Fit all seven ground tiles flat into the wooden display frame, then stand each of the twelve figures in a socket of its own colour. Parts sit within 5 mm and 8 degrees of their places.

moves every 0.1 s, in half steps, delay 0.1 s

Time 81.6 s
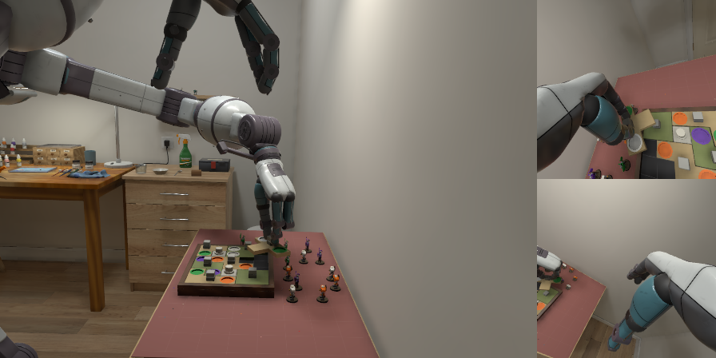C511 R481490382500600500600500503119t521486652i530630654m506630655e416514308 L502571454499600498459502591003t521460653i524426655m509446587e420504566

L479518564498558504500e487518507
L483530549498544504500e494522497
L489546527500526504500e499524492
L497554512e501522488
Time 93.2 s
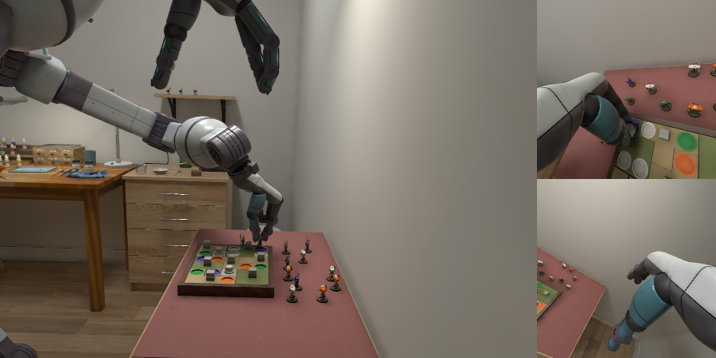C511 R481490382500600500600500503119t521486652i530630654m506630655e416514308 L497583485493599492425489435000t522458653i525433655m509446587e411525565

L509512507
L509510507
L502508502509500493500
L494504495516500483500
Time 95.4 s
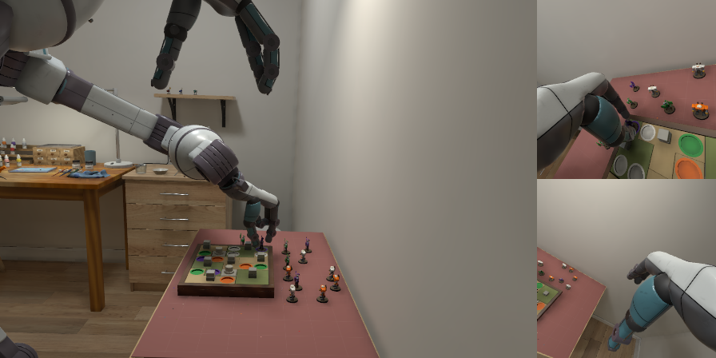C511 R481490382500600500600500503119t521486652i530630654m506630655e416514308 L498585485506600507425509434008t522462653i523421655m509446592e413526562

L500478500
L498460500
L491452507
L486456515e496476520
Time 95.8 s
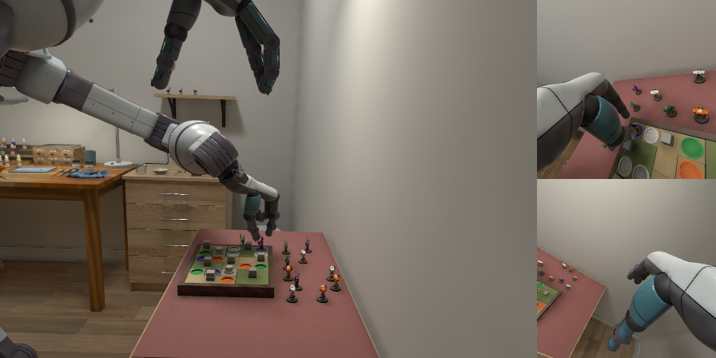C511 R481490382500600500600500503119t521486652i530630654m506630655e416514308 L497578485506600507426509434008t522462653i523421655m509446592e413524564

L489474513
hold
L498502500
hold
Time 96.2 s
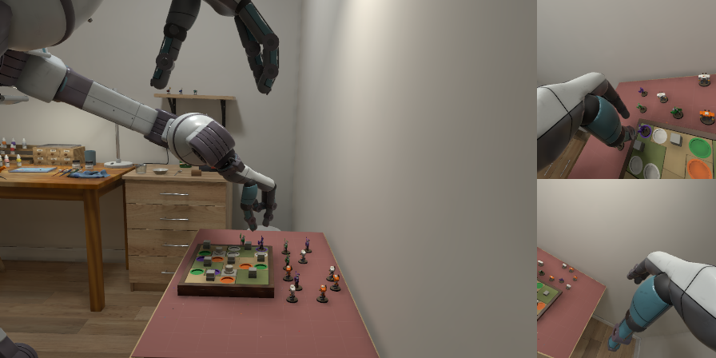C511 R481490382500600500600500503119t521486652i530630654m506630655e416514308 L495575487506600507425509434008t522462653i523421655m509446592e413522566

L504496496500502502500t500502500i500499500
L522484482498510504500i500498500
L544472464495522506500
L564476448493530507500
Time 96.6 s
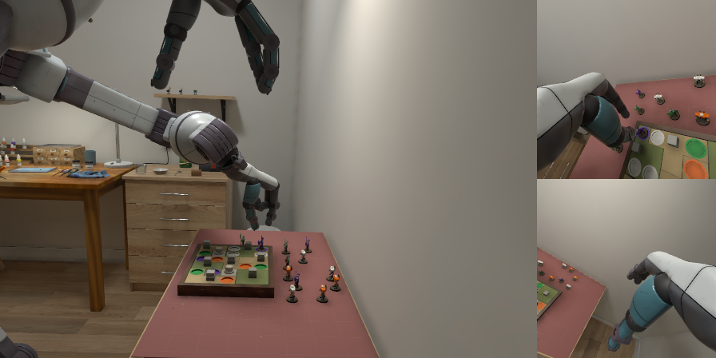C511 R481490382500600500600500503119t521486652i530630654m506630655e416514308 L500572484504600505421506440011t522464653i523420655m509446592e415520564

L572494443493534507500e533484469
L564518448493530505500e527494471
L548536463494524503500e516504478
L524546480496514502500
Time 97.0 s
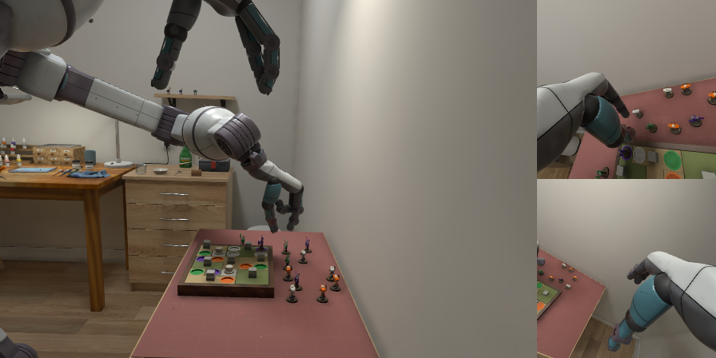C511 R481490382500600500600500503119t521486652i530630654m506630655e416514308 L512574473499600501410500457011t522464653i523420655m509446592e421519557

L509542495
L500528500
L500512502
hold
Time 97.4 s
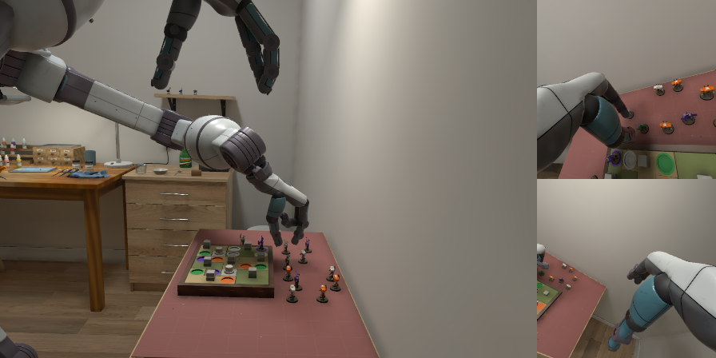C511 R481490382500600500600500503119t521486652i530630654m506630655e416514308 L513580473500600500409500459011t522464653i523420655m509446592e421521556

hold
L503516492498510500500
L508532485498518500500
L505542486500516500500
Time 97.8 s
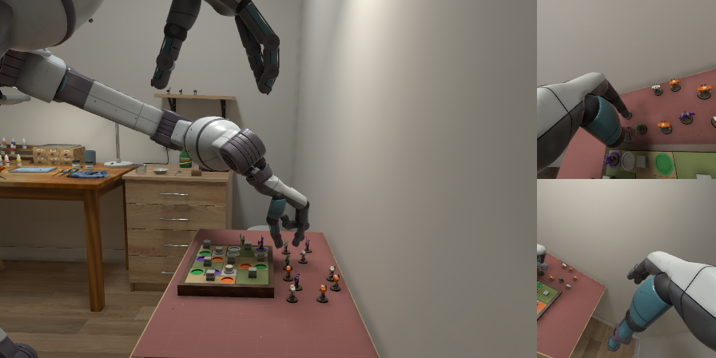C511 R481490382500600500600500503119t521486652i530630654m506630655e416514308 L514583471500600500406500465011t522464653i523420655m509446592e420522556

L503538492500510500500
L500530498
L502522500e498502500
L500512500
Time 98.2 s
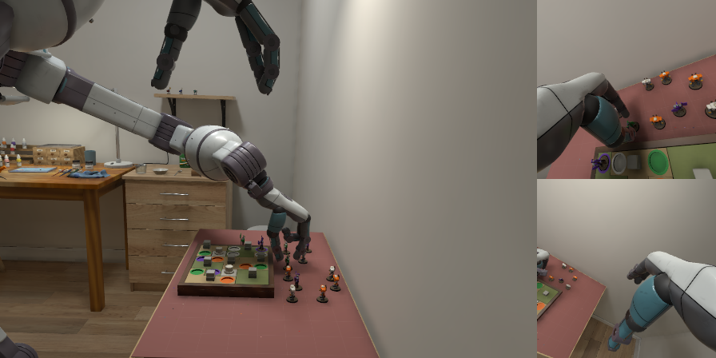C511 R481490382500600500600500503119t521486652i530630654m506630655e416514308 L514590470499600500405499469011t522464653i523420655m509446592e419525555

hold
hold
L500500500t500498500i500503500
Lt500495500i501506500
Lt500495500
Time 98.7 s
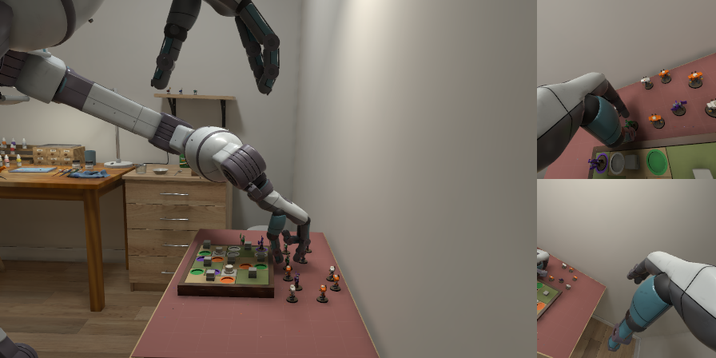C511 R481490382500600500600500503119t521486652i530630654m506630655e416514308 L514590470500600500405500469010t522463653i523421655m509446592e419524556

Lt500495500i501506500
Lt499496500i500506500
Lt499496500i500506500
Lt500496500i501506500
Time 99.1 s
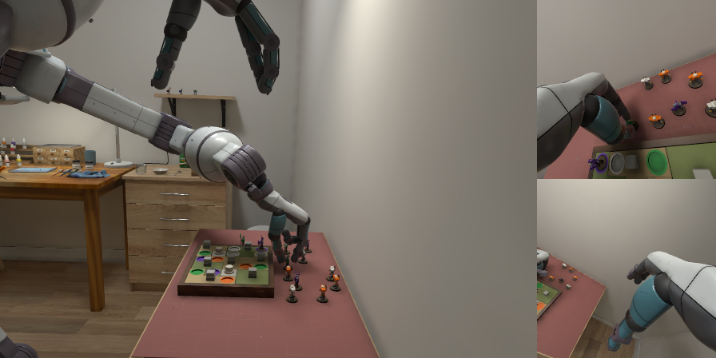C511 R481490382500600500600500503119t521486652i530630654m506630655e416514308 L514590470500600500405500469000t521458653i524428655m509446592e419524556

Lt500495500i501506500
Lt501497499i501504499
Lm500500497
L500500500i500503498m500500496
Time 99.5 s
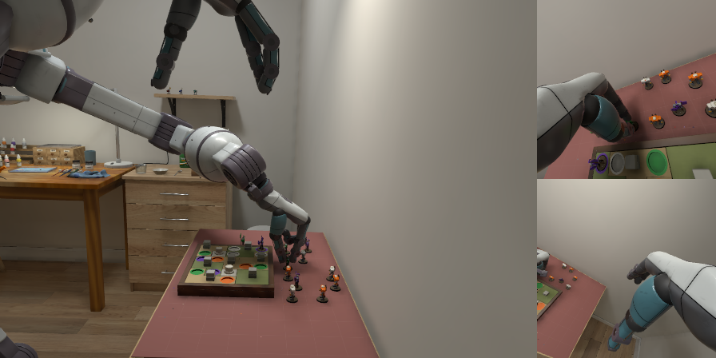C511 R481490382500600500600500503119t521486652i530630654m506630655e416514308 L514590470500600500405500469000t521456654i525431656m509446592e419524556

L500484500
L500464500m500500497
L500442500
L500432500
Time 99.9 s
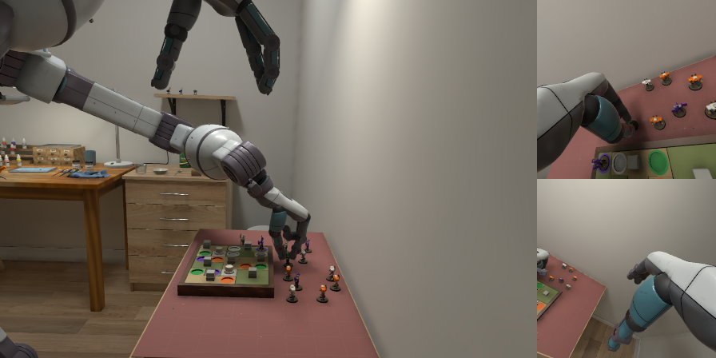C511 R481490382500600500600500503119t521486652i530630654m506630655e416514308 L514586470500600500405500469000t521457653i524431655m509446588e420522556

L500440498e509472507
L500462500
L502484500
L500496500
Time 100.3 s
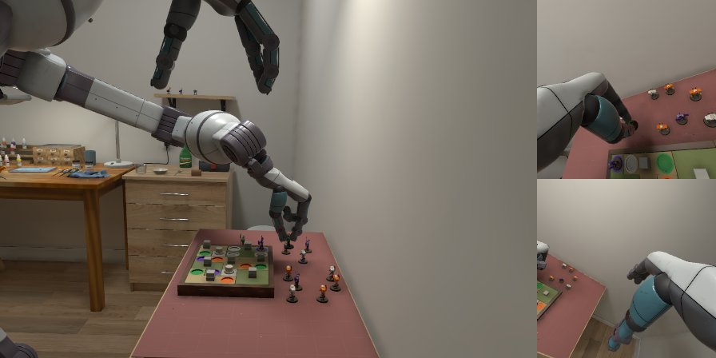C511 R481490382500600500600500503119t521486652i530630654m506630655e416514308 L514575470500600500405500469000t522457653i524431655m509446587e421518558

hold
hold
L481484486495498508500
L459470472488496515500
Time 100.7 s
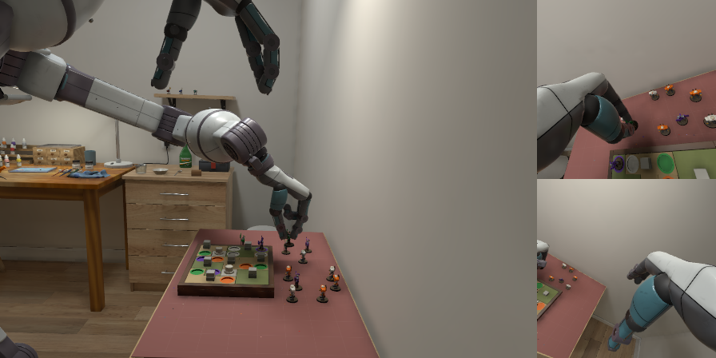C511 R481490382500600500600500503119t521486652i530630654m506630655e416514308 L513574469498600499405498469000t522457653i524431655m509446587e421518557

L442474458484494520500
L436494455481492524500e501510492
L444518458484492522500e499518492
L459534470488494517500e495522491
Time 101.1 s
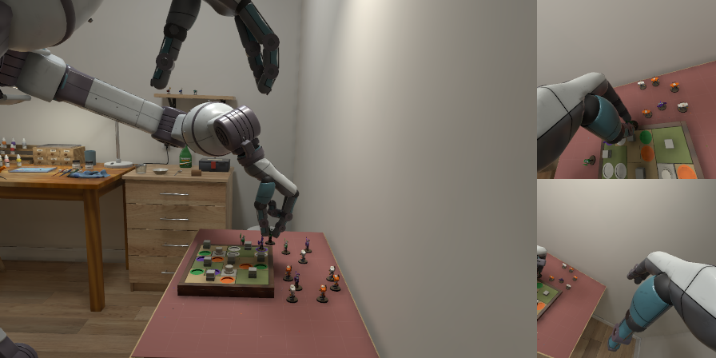C511 R481490382500600500600500503119t521486652i530630654m506630655e416514308 L501572460484598486408481465000t522457653i524431655m509446587e421520556

L476546483e491524493
L492544495e490520495
L500538500e494514497
L500526500
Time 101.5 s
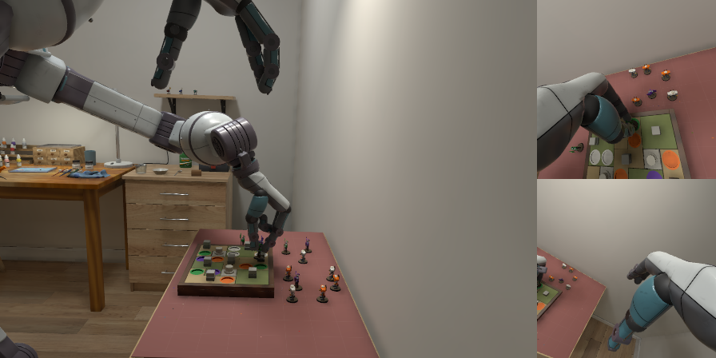C511 R481490382500600500600500503119t521486652i530630654m506630655e416514308 L498581458481597484410476465000t522457653i524431655m509446587e420524555

L500512500
hold
hold
hold
L504506504
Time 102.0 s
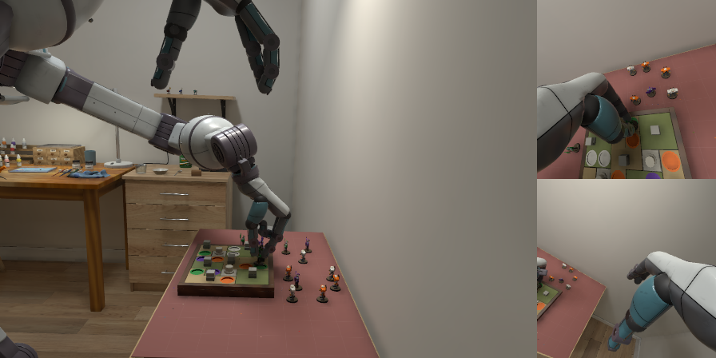C511 R481490382500600500600500503119t521486652i530630654m506630655e416514308 L498582458481597484410476465000t522457653i524431655m509446587e420525555

L505510507500498500500
L507512509
L509510507502500498500
L504506502509500491500
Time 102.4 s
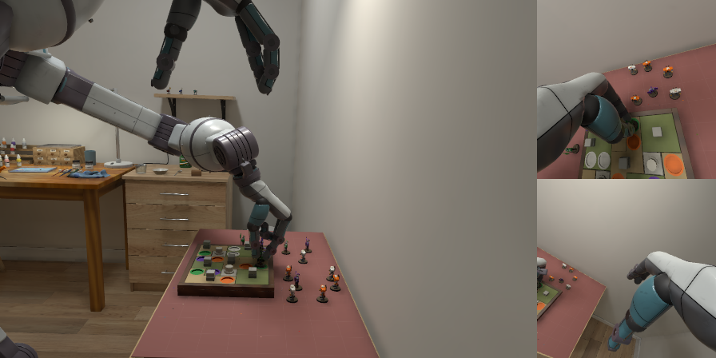C511 R481490382500600500600500503119t521486652i530630654m506630655e416514308 L499584459481597484410476464000t522457653i524431655m509446587e419525555

L496502496516500483500
L489502489518500482500
L489504489518500484500t500498499i500502499
L493502491511500489500t500499500i500501500
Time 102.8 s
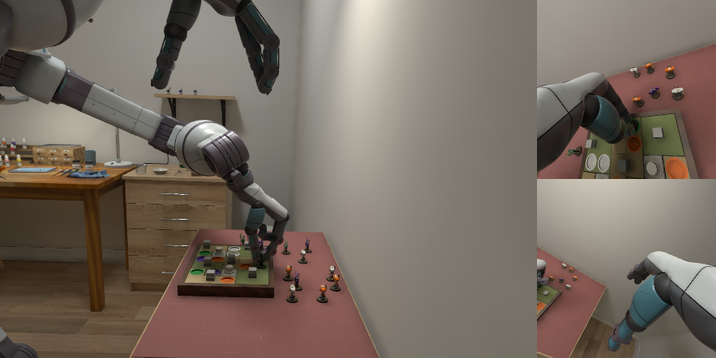C511 R481490382500600500600500503119t521486652i530630654m506630655e416514308 L498585458492600495408491462000t521457653i524431655m509446587e420526553

Lt500501500i500499500
hold
Lt500501500i500499500
Lt500501500i500499500
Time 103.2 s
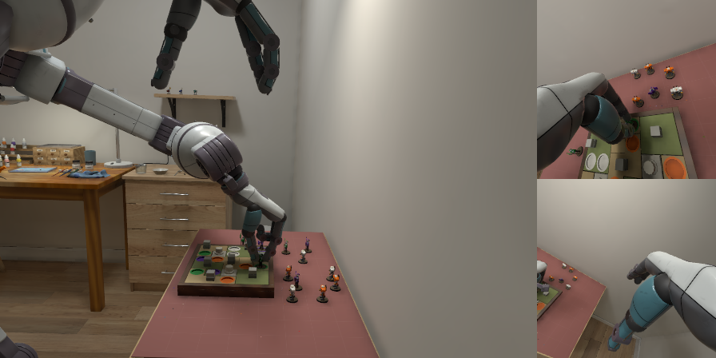C511 R481490382500600500600500503119t521486652i530630654m506630655e416514308 L498585458494600497408493462000t521458653i524430655m509446587e421526552

Lt500504500i499497500
Lt500507500i499492500m500500502
Lt500505500m500500504
Lt500502500m500500503
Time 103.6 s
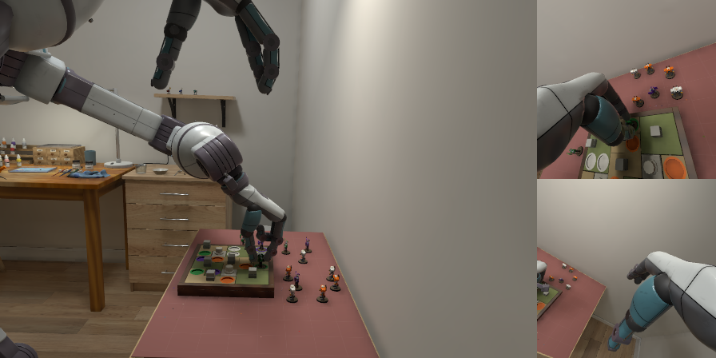C511 R481490382500600500600500503119t521486652i530630654m506630655e416514308 L498585458494600497408493462008t521463653i524424655m509446589e421526552

Lm500500503
Lm500500502
Lt500499500
hold
L500498502
hold
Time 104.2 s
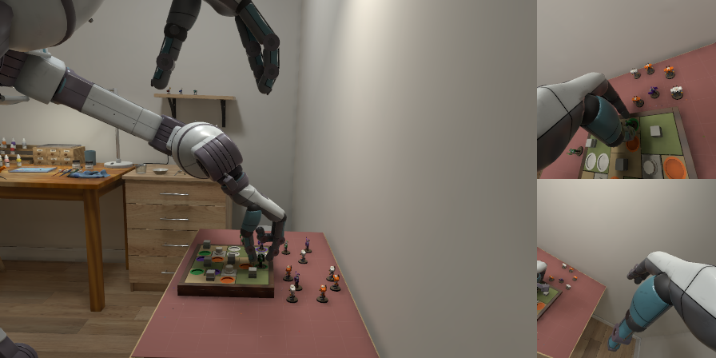C511 R481490382500600500600500503119t521486652i530630654m506630655e416514308 L498585458494600497408493462008t521463653i523422655m509446592e421526552

L500492500
L500478498m499500501
L500460500e508480505
L495452512e505474515
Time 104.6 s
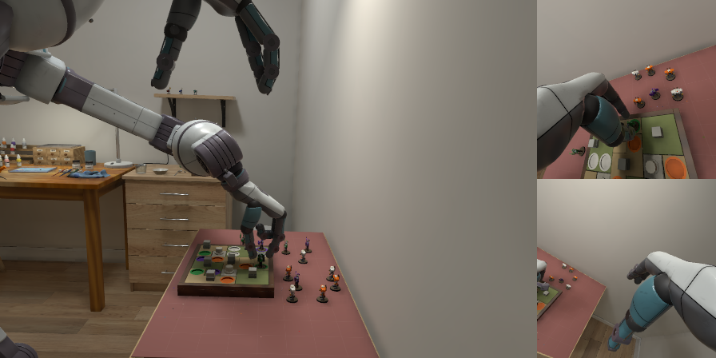C511 R481490382500600500600500503119t521486652i530630654m506630655e416514308 L498581458494600497408493462008t521462653i523422655m508446593e421524553

L492456519
L494474516
L497490508
hold
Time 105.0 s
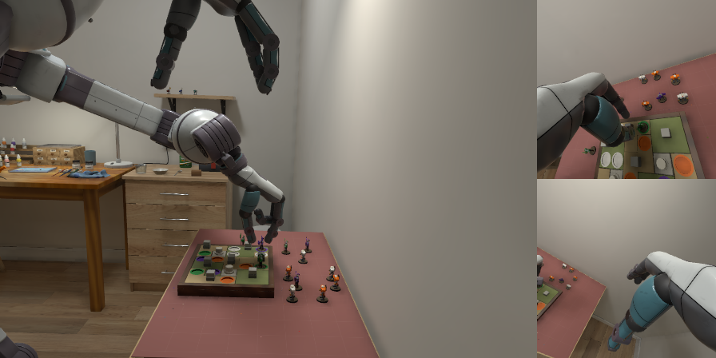C511 R481490382500600500600500503119t521486652i530630654m506630655e416514308 L497575461494600497408494462008t521462653i523422655m508446593e421521556

hold
L526490497503506492500t500501500i500499500
L555478497506512484500t500502500i500498500
L577476496508518479500e517478492
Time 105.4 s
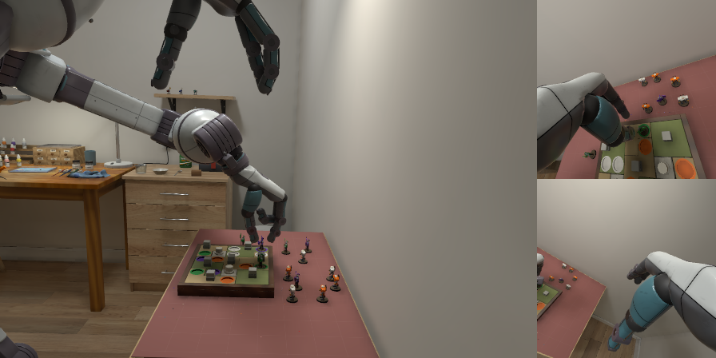C511 R481490382500600500600500503119t521486652i530630654m506630655e416514308 L502573461499600499406499465009t521463653i524421655m508446593e422520555

L587482495508522477500e515478491
L593490495507522473500e511486493
L595496497505522470500e507494495
L593506497503524470500e505502494
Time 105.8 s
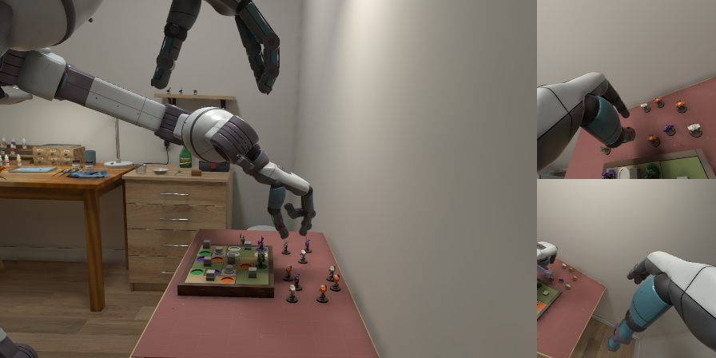C511 R481490382500600500600500503119t521486652i530630654m506630655e416514308 L521570460516599504403517480011t521464653i524420655m508446593e425517553

L591510499503522472500e503506492
L574524499502518476500e499514490
L556536500500514480500e495520491
L530546499
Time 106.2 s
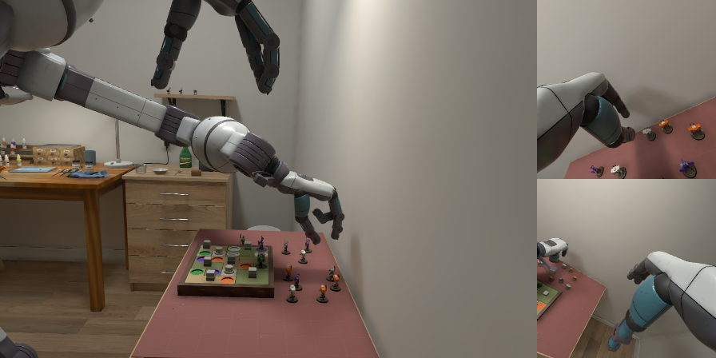C511 R481490382500600500600500503119t521486652i530630654m506630655e416514308 L538574460532595503405532493011t521464653i524420655m508446593e426519551

L510544499499504494500
L500528498
hold
L500502500
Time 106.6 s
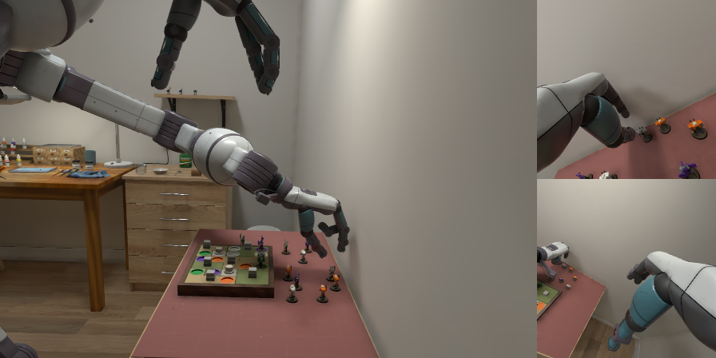C511 R481490382500600500600500503119t521486652i530630654m506630655e416514308 L539580460534594502406534495011t521464653i524420655m508446593e425522550

hold
L500504500500504500500
L501516494500528500500
L503532488500550500500e491482531
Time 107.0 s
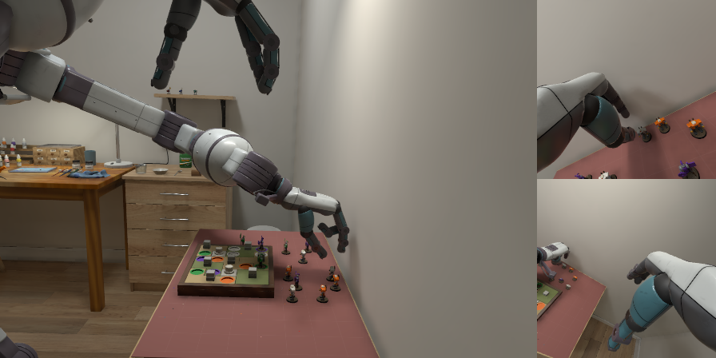C511 R481490382500600500600500503119t521486652i530630654m506630655e416514308 L539582459534594500406534502011t521464653i524420655m508446593e424522551

L503538492498544500500e494486523
L502536496498526500500
L500530496
L500524498498504500500t500497500i500503500
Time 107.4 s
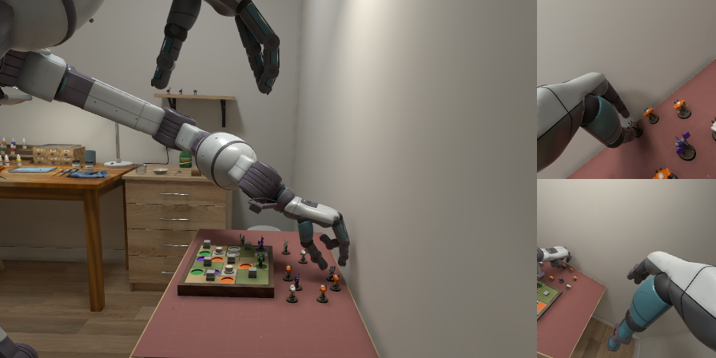C511 R481490382500600500600500503119t521486652i530630654m506630655e416514308 L539589457533594493409534522011t521464653i524420655m508446593e423521553

Lt500494500i500506500
hold
L500500500t500495500i500506500
Lt500495500i501506500
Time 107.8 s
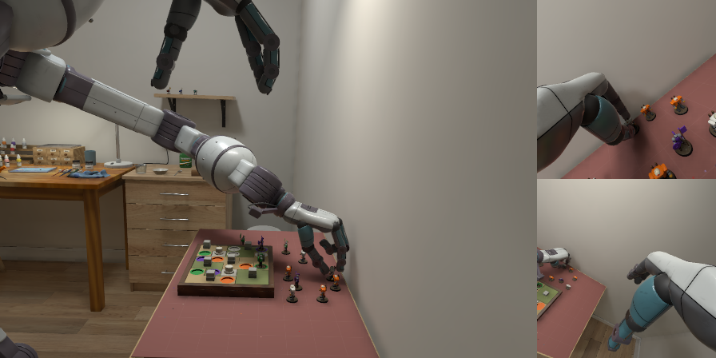C511 R481490382500600500600500503119t521486652i530630654m506630655e416514308 L539591457533594492409534522002t521459653i524426655m508446593e422522553

Lt500495500i501506500
Lt500498499i500503499m500500499
Lt501498499i501504498m501500497
L500498500m501500496
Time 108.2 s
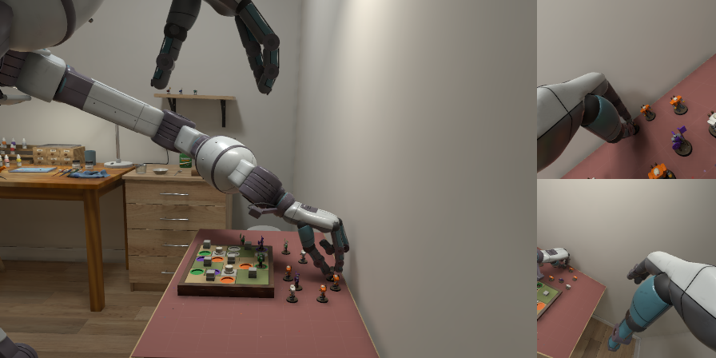C511 R481490382500600500600500503119t521486652i530630654m506630655e416514308 L539591457533594492409534522000t521458653i524428655m508446592e422522553

L500482500m500500496
L500464500i500502499m500500497
L500442500e509464513
L498434500
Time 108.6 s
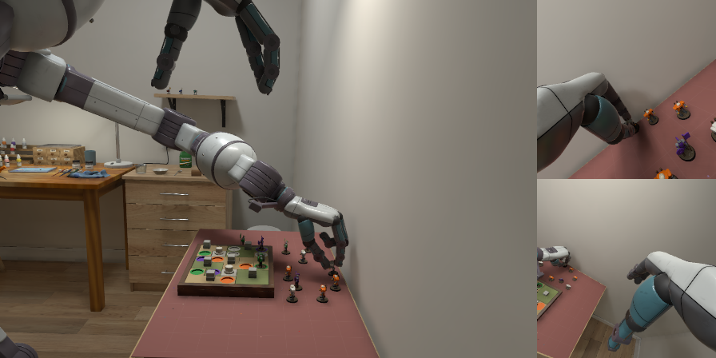C511 R481490382500600500600500503119t521486652i530630654m506630655e416514308 L539584457534594492409535522000t521458653i524429655m509445588e423519555

L502440500
L500464500
L500482500
hold
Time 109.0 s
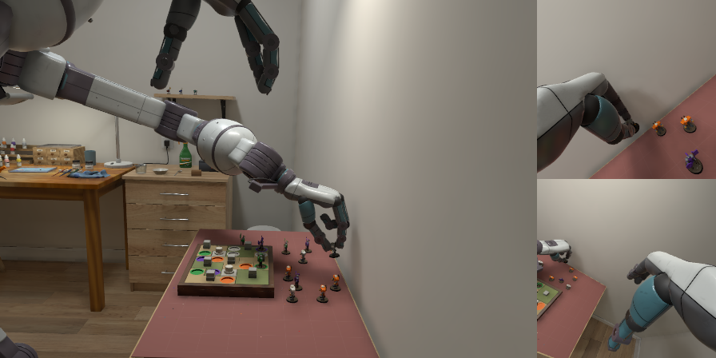C511 R481490382500600500600500503119t521486652i530630654m506630655e416514308 L539575457534594492409535522000t521458653i524429654m509445588e424514557

hold
hold
L475488512499496508500
L447476523499492514500e484474535
L422472536498488518500e475468550
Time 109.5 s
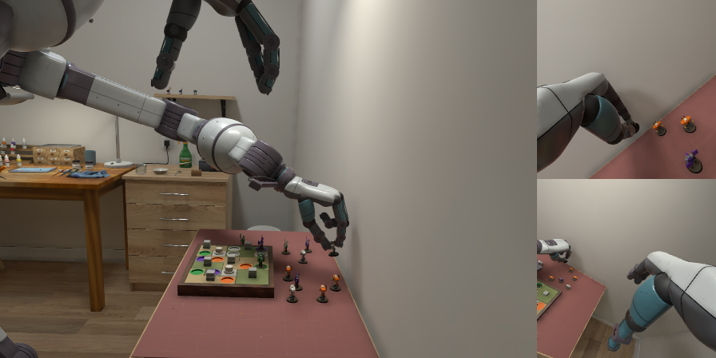C511 R481490382500600500600500503119t521486652i530630654m506630655e416514308 L536574459530595492407531520000t522458653i524429654m509445588e422512560

L409478541498486522500e469472553
L405490545498484524500e465480553
L405496543496484524500e463482551
L405506545495484526500
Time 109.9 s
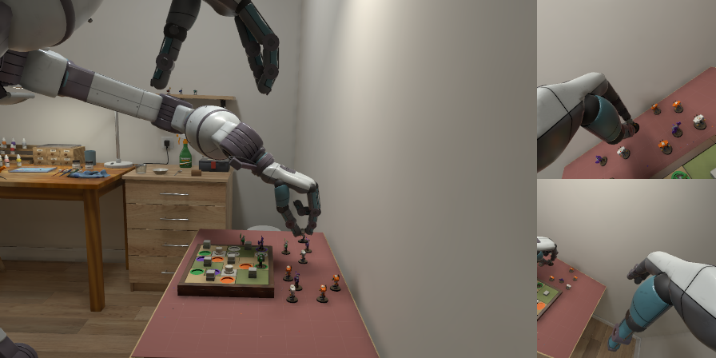C511 R481490382500600500600500503119t521486652i530630654m506630655e416514308 L517570467518598492402519510000t522458653i524429654m509445588e415508571

L407510543495486526500
L424522537496488522500
L443534526496490516500
L470542515e485508509
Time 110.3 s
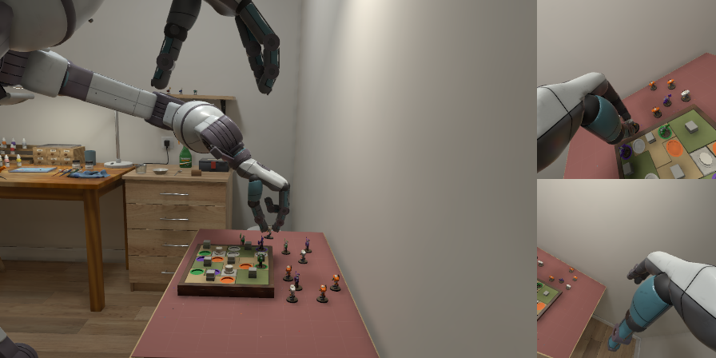C511 R481490382500600500600500503119t521486652i530630654m506630655e416514308 L500573474505599490400505500000t522458653i524429654m509446588e407508578

L489544507e496508500
L500534500
L500526500
L502510500
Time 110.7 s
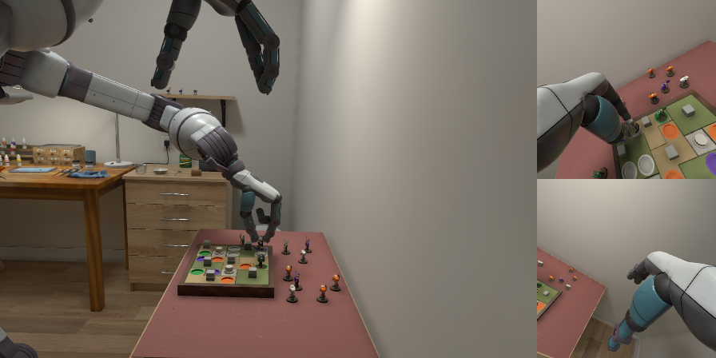C511 R481490382500600500600500503119t521486652i530630654m506630655e416514308 L497581475502599489400502499000t522458653i524429654m509446588e406510578

hold
L498502500
hold
hold
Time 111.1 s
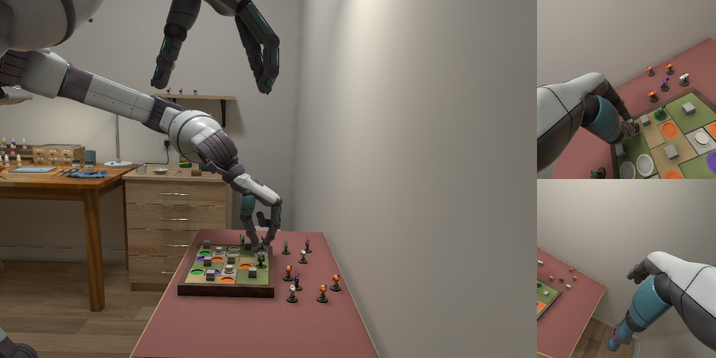C511 R481490382500600500600500503119t521486652i530630654m506630655e416514308 L497582476503599489400502499000t522458653i524429654m509446588e406510578

hold
L502504504500498498500
L505510507
L509512509502498498500
L509510509
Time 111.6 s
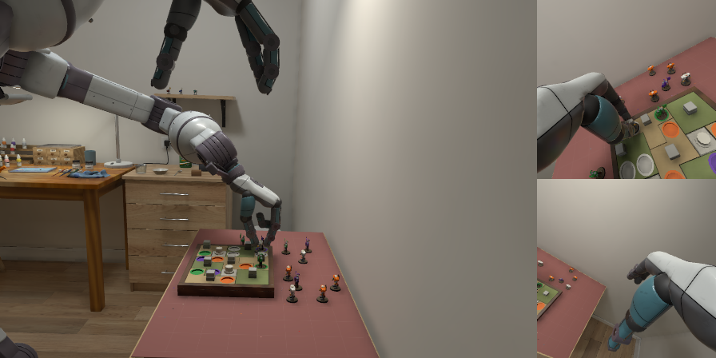C511 R481490382500600500600500503119t521486652i530630654m506630655e416514308 L498584477503599490400503498000t522458653i524429654m509446588e406511578

L504508502509500491500
L496506496516500483500
L489504489520500480500
L489502489518500482500i500501500m500500499
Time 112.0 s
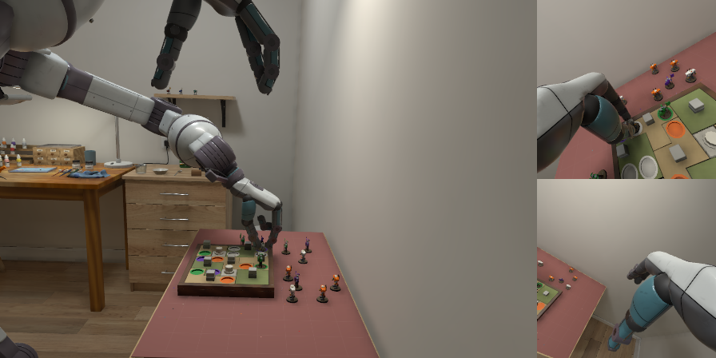C511 R481490382500600500600500503119t521486652i530630654m506630655e416514308 L499585477511599497401511498000t522458653i524429654m509446588e406513577

L493502491t500499500
L498500498504500496500t500501500i500499500m500500501
Lm500500501
Lt500501500i500499500
